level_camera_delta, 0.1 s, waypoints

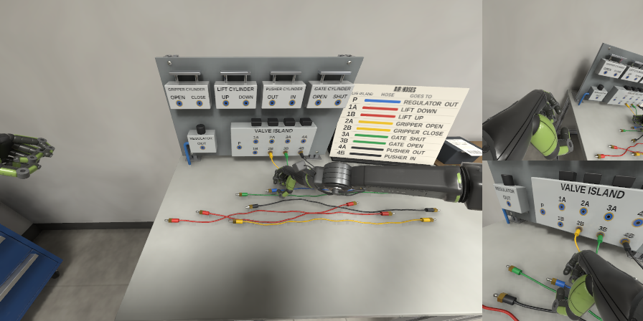R 124 473 401, -51 86 -4, -11 -2 99, 15, tips 17 26 106, 17 68 108, 7 44 74, -10 41 66, -21 39 59. L -437 254 292, 77 62 15, 19 1 -98, 15, tips 17 -25 107, 17 -68 108, 6 -44 74, -10 -40 66, -21 -39 60. Base. Camera 1342, 0 65 76, 100 0 0

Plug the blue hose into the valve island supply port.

R497508504500500499501t500499501i500500500m500500500r500499499l500500499 L500500500501500499501t500500500i499500500m500500500l500500500 B500500501
